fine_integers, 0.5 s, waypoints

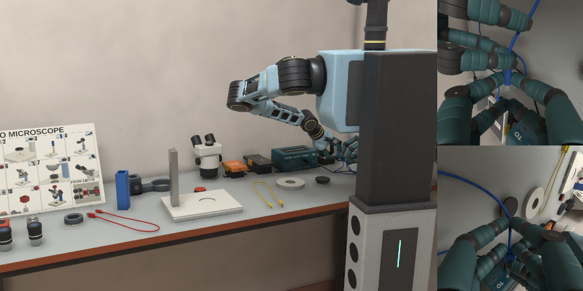R 402 -102 97, 2 76 -65, -22 64 74, 0, tips 18 -8 133, 19 7 133, -19 9 132, -19 -11 131. L 457 -74 101, 29 -65 -71, -22 67 -71, 2, tips 18 6 131, 19 -12 131, -19 -7 130, -19 3 129. Base. Camera -1223 687 607, 95 -17 -25, -17 -98 -1
40246,-10161,9664,-2929,27365,12586,0,1821,-794,13300,1857,703,13337,-1857,901,13192,-1857,-1101,13139,45703,-7384,10136,-4732,26998,-11062,197,1838,618,13070,1857,-1199,13107,-1857,-737,12960,-1857,316,12904,0,0,0

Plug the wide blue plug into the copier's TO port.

40258,-10150,9649,-2926,27368,12586,0,1831,92,12834,1857,-488,12699,-1857,-144,12711,-1857,89,12732,45694,-7393,10149,-4737,27000,-11067,0,1849,-903,12285,1857,1264,11815,-1857,1173,11903,-1857,-1430,11848,1,-1,0
